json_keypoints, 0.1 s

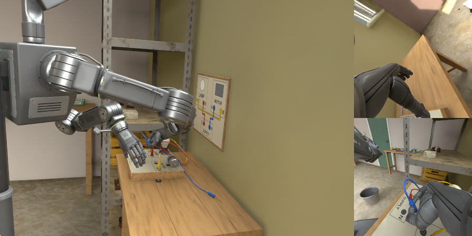R 463 -94 116, -55 26 -79, 43 90 0, 2, tips 14 28 90, 15 48 92, 6 38 52, -8 37 46, -18 35 43. L 323 -171 109, 33 -6 -94, 18 98 0, 81, tips 13 10 103, 18 -89 104, 3 -90 105, -11 -90 102, -24 -88 86. Base. Camera -267 -942 492, 71 67 -21, 69 -72 7
{"right": {"points": [529.8, -125.3, 210.5, 458.7, -103.8, 115.7, 468.1, -84.0, 115.6], "thumb": [13.9, 28.5, 90.2], "index": [15.3, 47.8, 92.2], "middle": [5.6, 38.0, 52.2], "ring": [-8.4, 36.6, 46.5], "little": [-18.2, 34.8, 42.7]}, "left": {"points": [283.1, -164.2, 221.7, 331.8, -121.7, 108.8, 314.1, -220.7, 108.6], "thumb": [12.6, 10.4, 103.3], "index": [17.7, -89.1, 104.2], "middle": [3.4, -89.5, 105.2], "ring": [-10.5, -90.1, 102.1], "little": [-23.7, -87.9, 85.7]}, "base": [0.0, 0.0, 0.000]}

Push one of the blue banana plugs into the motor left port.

{"right": {"points": [540.6, -131.5, 174.7, 465.2, -110.4, 83.2, 473.0, -91.8, 83.2], "thumb": [14.9, 38.5, 86.2], "index": [17.2, 37.8, 86.2], "middle": [5.7, 37.3, 52.9], "ring": [-8.5, 36.4, 46.6], "little": [-17.8, 34.5, 43.2]}, "left": {"points": [283.2, -164.1, 221.7, 331.9, -121.6, 108.8, 314.2, -220.6, 108.7]}, "base": [-0.1, 0.0, 0.000]}
